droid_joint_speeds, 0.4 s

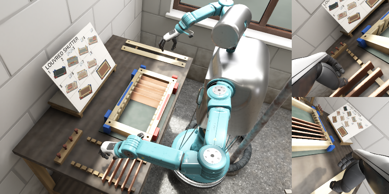R joints 115 76 -105 134 71 -54 35, 442 -240 122, 0 0 -100, 86 50 0, 49, tips 15 14 124, 21 79 126, 4 79 125. L joints 87 100 -87 101 90 -42 1, 445 552 81, 1 0 -100, -100 1 -1, 15, tips 16 -32 124, 21 -62 125, 4 -62 125. Torso joints 232. Base. Camera 192 948 1040, 19 -62 -76, -93 -36 7

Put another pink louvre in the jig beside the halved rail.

[0.00, 0.00, 0.00, 0.00, 0.00, 0.00, 0.00, 0.48, 0.000, 0.000, 0.000, 0.000, 0.000, 0.000, 0.000, 0.000, 0.000, -0.02, -0.01, -0.03, -0.02, 0.03, 0.03, -0.03, 0.85, 0.000, 0.000, 0.000, 0.000, 0.000, 0.000, 0.000, 0.000, 0.000, 0.000, 0.000, 0.000, 0.000]
